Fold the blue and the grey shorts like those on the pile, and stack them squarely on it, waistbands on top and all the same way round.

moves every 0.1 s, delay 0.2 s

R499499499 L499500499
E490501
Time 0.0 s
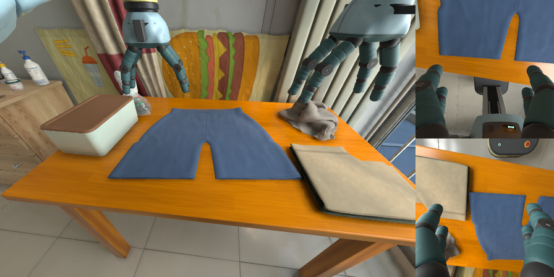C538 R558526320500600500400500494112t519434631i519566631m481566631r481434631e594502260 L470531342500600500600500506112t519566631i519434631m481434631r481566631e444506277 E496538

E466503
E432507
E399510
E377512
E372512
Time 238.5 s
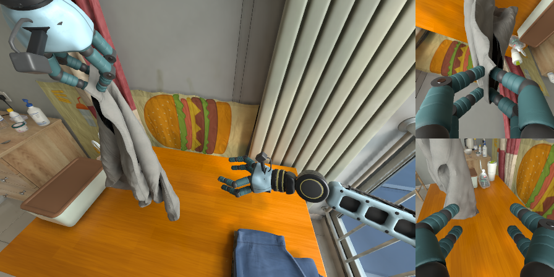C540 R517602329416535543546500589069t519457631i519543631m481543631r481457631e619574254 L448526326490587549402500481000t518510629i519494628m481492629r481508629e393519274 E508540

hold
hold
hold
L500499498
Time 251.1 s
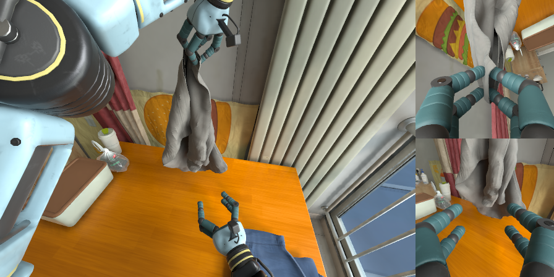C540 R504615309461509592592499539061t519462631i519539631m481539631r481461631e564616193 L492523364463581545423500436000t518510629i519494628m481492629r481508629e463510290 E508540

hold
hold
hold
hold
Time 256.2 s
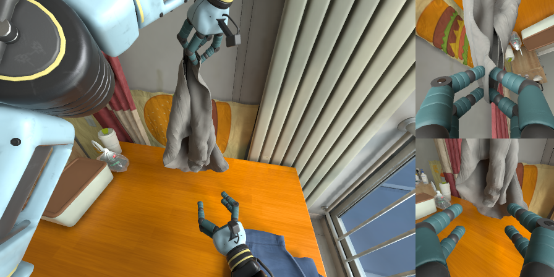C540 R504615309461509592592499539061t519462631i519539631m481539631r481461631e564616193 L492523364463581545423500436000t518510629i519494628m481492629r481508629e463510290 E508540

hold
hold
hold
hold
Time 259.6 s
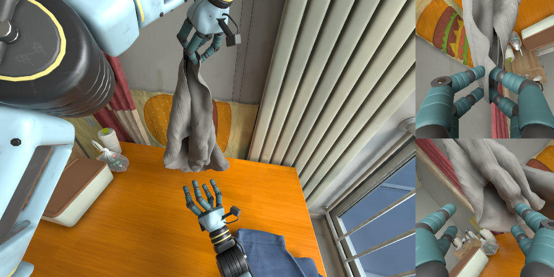C540 R494613324461466586554567551080t519453631i519549631m481548631r481450631e547621208 L492523364463581545423500436000t518510629i519494628m481492629r481508629e463510289 E508540

Rt500505500i500492500m500491500r500508500e512505515
R499500500500499503500t500503500i500497500m500496500r500503500e517505513
R497500502500499507500t500504500i500493500m500493500r500506500e510504516
R494500506501498513500t500501500i500499500m500501500r500501500
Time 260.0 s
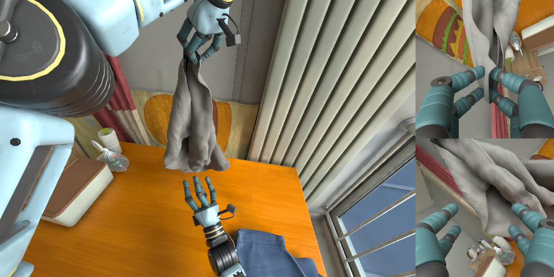C540 R491613327466459584539575553071t519457631i519544631m481543631r481456631e546622214 L492523364463581545423500436000t518510629i519494628m481492629r481508629e463510289 E508540

R494499507501498514500
Rt500499500i500502500e502502517
R497499503500499506500t500501500i500498500m500498500r500501500e508502515
R496499504500498509500t500505500i500492500m500491500r500508500
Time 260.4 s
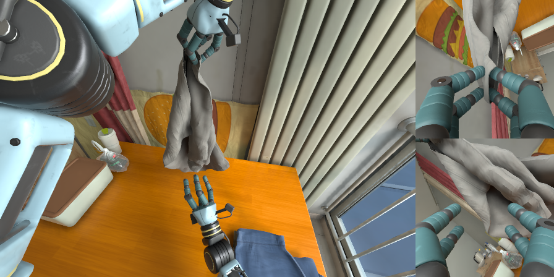C540 R490613329469455584531579554064t519460631i519540631m481540631r481459631e548623220 L492523364463581545423500436000t518510629i519494628m481492629r481508629e463510289 E508540

R494499507501498514500t500501500i500498500m500498500r500502500e499500523
R495499506501498513500t500507499i500490499m500490499r500511499e499500523
R496499504t500499500i500502500m500503500r500498500e504500519
R497500503500499506500t500501500i500501500m500501500r500500499e506500517
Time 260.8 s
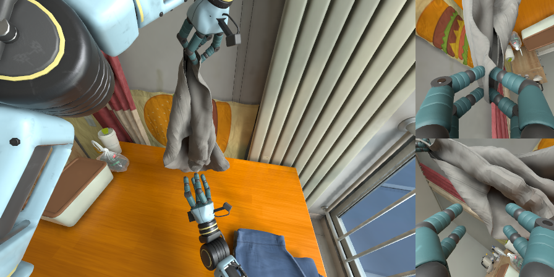C540 R489613331472452583522581555058t519462631i519536631m481536631r481463631e549623225 L492523364463581545423500436000t518510629i519494628m481492629r481508629e463510289 E508540

R495499505500498511500r500498500
R493498507501498514500t500501500i500501500e495497526
R494499506501498512500e500496527
Re510497526
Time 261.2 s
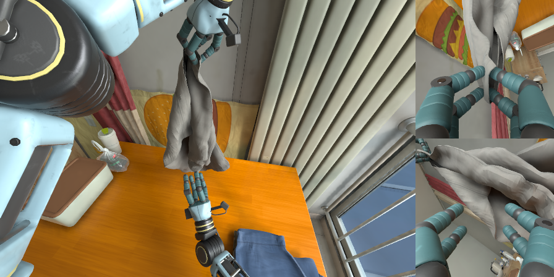C540 R488613332476448582513582555056t519463631i519536631m481536631r481464631e550623231 L492523364463581545423500436000t518510629i519494628m481492629r481508629e463510289 E508540

R499500501500500503500t500503500i500497500m500497500r500503500e515497524
R498500503500499507500t500504499i500493499m500493499r500507499e506496524
R495499507500498513500t500502500i500498500m500498500r500502500
R494499507501498514500
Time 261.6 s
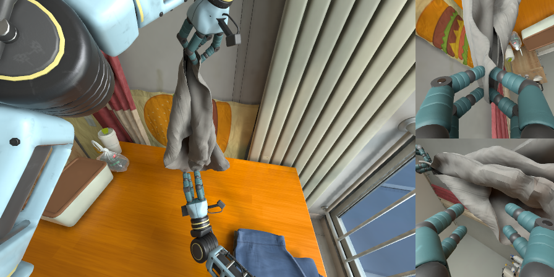C540 R486612334480445581503583556055t519465631i519536631m481535631r481465631e551622238 L492523364463581545423500436000t518510629i519494628m481492629r481508629e463510289 E508540

hold
hold
hold
hold
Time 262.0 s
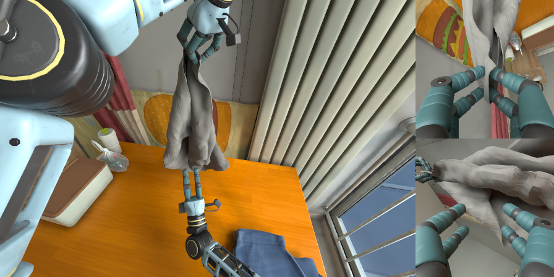C540 R485612336486443581492582557050t519467631i519533631m481533631r481467631e548621244 L492523364463581545423500436000t518510629i519494628m481492629r481508629e463510289 E508540

hold
hold
hold
hold
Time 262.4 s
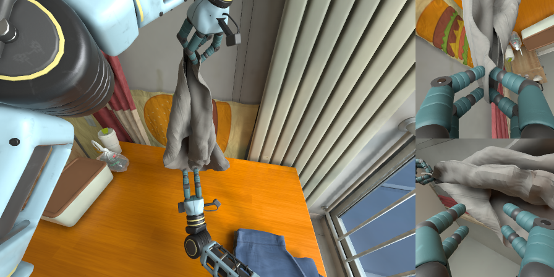C540 R485612336487443581491582557050t519467631i519533631m481533631r481467631e548620245 L492523364463581545423500436000t518510629i519494628m481492629r481508629e463510289 E508540

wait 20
R497497502500498500500t500498500i500502500m500502500r500498500
R494494506500496500500e502496512
R493494506r500498500e505495516
Re507495518
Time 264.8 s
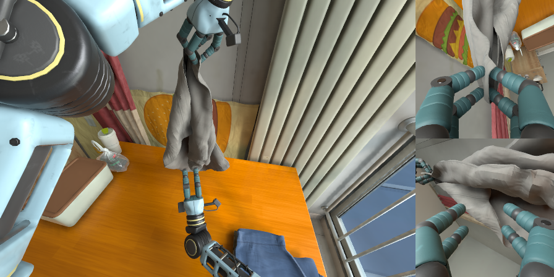C540 R485612337486443581490582557052t519466631i519534631m481534631r481467631e548620245 L492523364463581545423500436000t518510629i519494628m481492629r481508629e463510289 E508540

R497497502t500498500i500503500m500503500r500497500e507495517
R495496505500497500500
R493494508500496500500t500496500i500504500m500505500r500495500
R491492511500494500500
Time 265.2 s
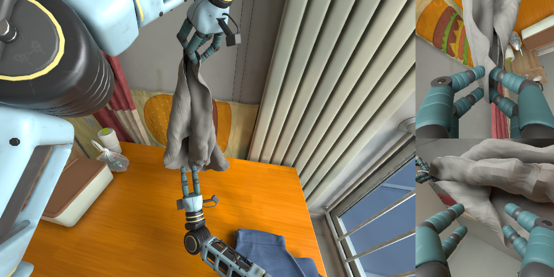C540 R483611338484443580489582556056t519464631i519536631m481536631r481464631e550619249 L492523364463581545423500436000t518510629i519494628m481492629r481508629e463510289 E508540

R491491513500494500500t500495500i500505500m500505500r500495500
R492492514499494500500t500497500m500503500
R493492513500495500500e499492516
Ri500501500e504490520
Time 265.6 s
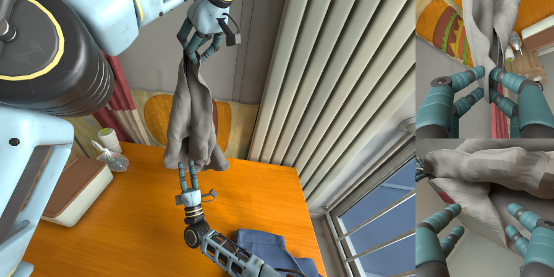C540 R480609342479443579486582556064t519459631i519540631m481540631r481460631e550617254 L492523364463581545423500436000t518510629i519494628m481492629r481508629e463510289 E508540

R497497504500498500500e508487524
Re511485526
R500499500t500498500i500502500m500502500r500499500e510483527
R499497504500499499500e505485523
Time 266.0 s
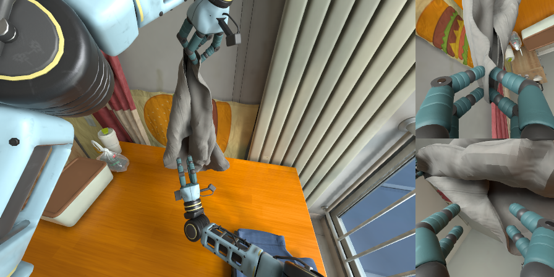C540 R478607345476443578483582555067t519459631i519541631m481541631r481458631e550615259 L492523364463581545423500436000t518510629i519494628m481492629r481508629e463510289 E508540

R498496509500498499500e500487517
R496494514r500499500e494489513
R496494516
R495494516
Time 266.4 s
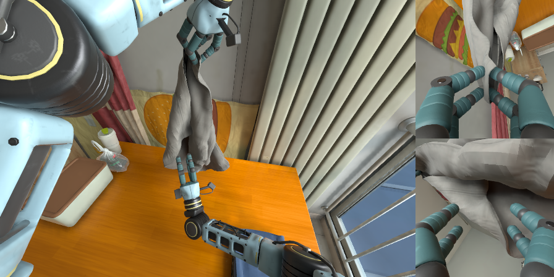C540 R478607347475443578483582555070t519457631i519543631m481543631r481458631e552610266 L492523364463581545423500436000t518510629i519494628m481492629r481508629e463510289 E508540

R496494517
R496495517
R497495517
R497495517
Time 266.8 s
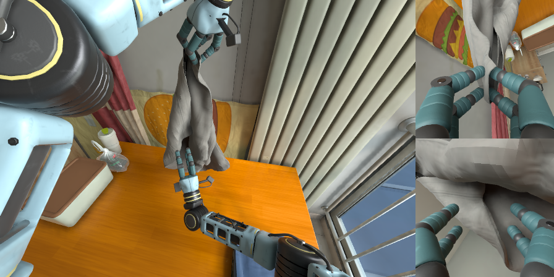C540 R477605352474443578483582555070t519457631i519543631m481543631r481457631e549607269 L492523364463581545423500436000t518510629i519494628m481492629r481508629e463510289 E508540

R497494517
R498493516
R498490515
R499488512
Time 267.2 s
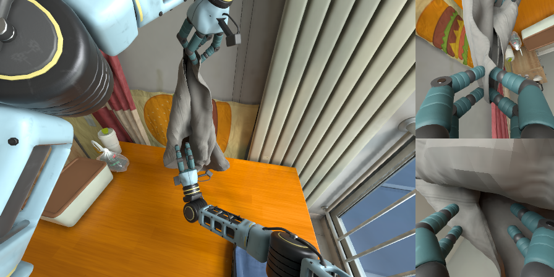C540 R475604358474443578483582555070t519457631i519543631m481543631r481457631e545604271 L492523364463581545423500436000t518510629i519494628m481492629r481508629e463510289 E508540

R501484510
R502483507
R504481505
R504481503
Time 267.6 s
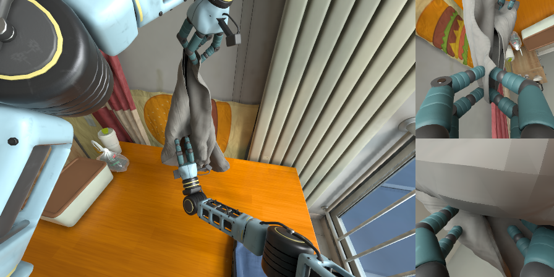C540 R475600363474443578483582554070t519457631i519543631m481543631r481457631e542602273 L492523364463581545423500436000t518510629i519494628m481492629r481508629e463510289 E508540

R505480501
R505480500
R506481499
R504485499
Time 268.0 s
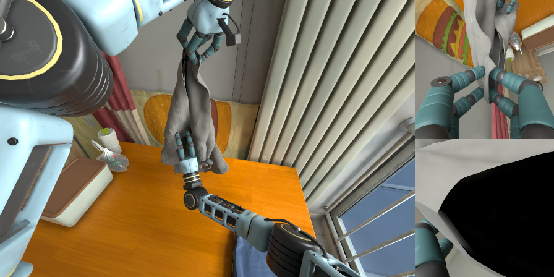C540 R476595364474443578483582554070t519457631i519543631m481543631r481457631e546601275 L492523364463581545423500436000t518510629i519494628m481492629r481508629e463510289 E508540

hold
hold
hold
hold
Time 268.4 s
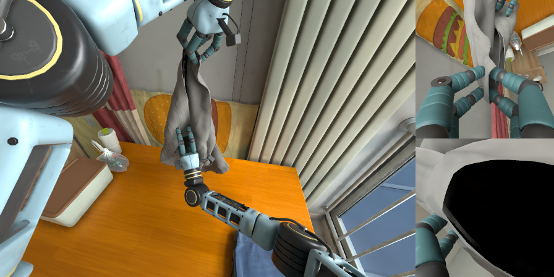C540 R477591364475443578483582554070t519457631i519543631m481543631r481457631e549602275 L492523364463581545423500436000t518510629i519494628m481492629r481508629e462510289 E508540

hold
hold
R501499498
R502499498
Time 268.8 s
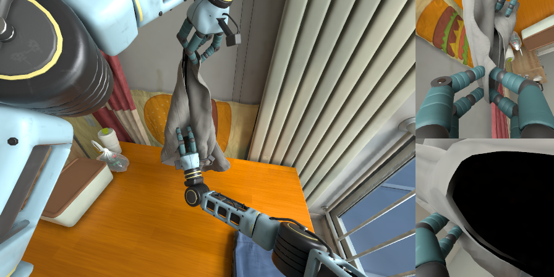C540 R477590364474443578483582554070t519457631i519543631m481543631r481457631e549602275 L492523364463581545423500436000t518510629i519494628m481492629r481508629e463510289 E508540

hold
R501499498
hold
hold
hold
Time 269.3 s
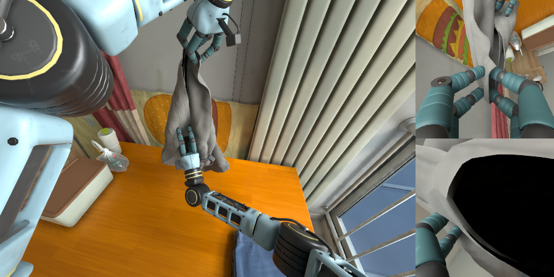C540 R478590364475443578483582554070t519457631i519543631m481543631r481457631e550602275 L492523364463581545423500436000t518510629i519494628m481492629r481508629e462510289 E508540

hold
hold
hold
hold
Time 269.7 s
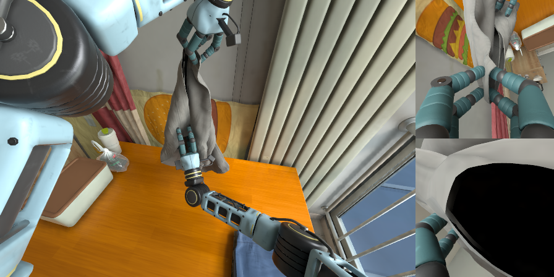C540 R478590364474443578483582554070t519457631i519543631m481543631r481457631e550602275 L492523364463581545423500436000t518510629i519494628m481492629r481508629e463510289 E508540

hold
hold
hold
hold
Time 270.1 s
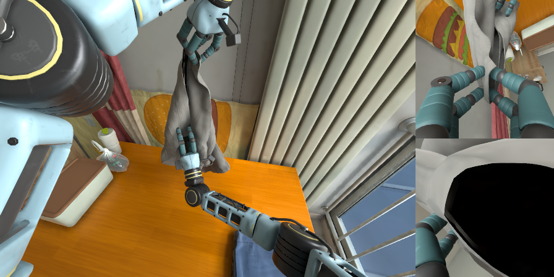C540 R478590364474443578483582554070t519457631i519543631m481543631r481457631e550602275 L492523364463581545423500436000t518510629i519494628m481492629r481508629e463510289 E508540

hold
hold
hold
hold
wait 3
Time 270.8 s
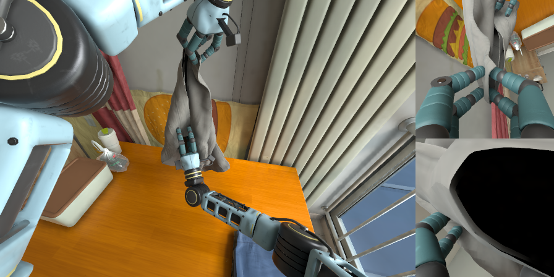C540 R478590364474443578483582554070t519457631i519543631m481543631r481457631e550602275 L492523364463581545423500436000t518510629i519494628m481492629r481508629e463510289 E508540

hold
hold
hold
hold
hold
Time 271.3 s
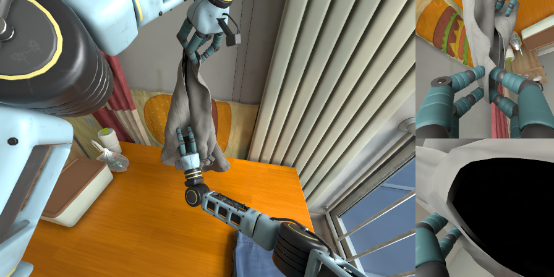C540 R478590364474443578483582554070t519457631i519543631m481543631r481457631e550602275 L492523364463581545423500436000t518510629i519494628m481492629r481508629e463510289 E508540

hold
hold
hold
hold
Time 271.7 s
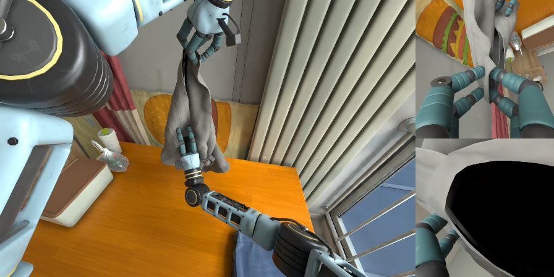C540 R478590364474443578483582554070t519457631i519543631m481543631r481457631e550602275 L492523364463581545423500436000t518510629i519494628m481492629r481508629e463510289 E508540

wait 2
Rt500503500i500496500m500496500r500504500
R500498499t500508500i500487500m500487500r500513500
R500497500t500505500i500495500m500495500r500505500
Rt500507499i500490499m500490499r500510499
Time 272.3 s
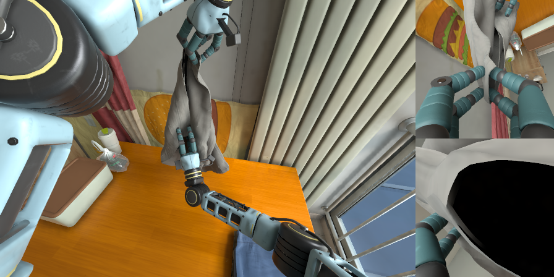C540 R478590364474443578483582554067t519458631i519541631m481541631r481459631e550602275 L492523364463581545423500436000t518510629i519494628m481492629r481508629e463510289 E508540

R500497501t500503500i500499500m500499500r500501500
Rt500506500i500490499m500490499r500510499
R500497501t500503500i500499500m500499500r500501500
R500497500t500506500i500491499m500491499r500509499
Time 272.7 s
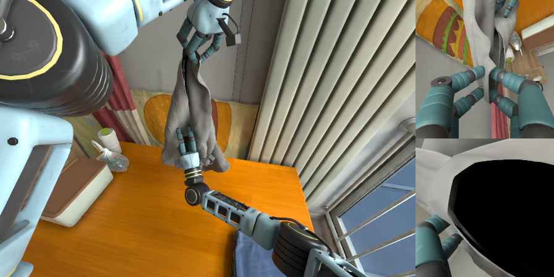C540 R477590365474443578483582554051t519466631i519533631m481533631r481467631e549601275 L492523364463581545423500436000t518510629i519494628m481492629r481508629e463510289 E508540

R500497500t500503500i500499500m500500501r500500501
R500497500t500506499i500490498m500490498r500509498
Rt500500501i500502501m500502501r500498501
Rt500501500i500498500m500498500r500502500
